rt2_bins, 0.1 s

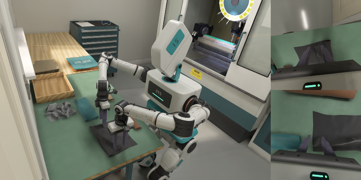R 436 -170 44, 0 0 -100, 16 99 0, 50. L 450 61 43, 0 0 -100, 100 -9 0, 46. Base. Camera 850 662 837, -53 -67 -51, -81 58 8

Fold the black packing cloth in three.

0 124 128 131 128 128 114 156 125 128 129 128 128 128 162 128 128 128
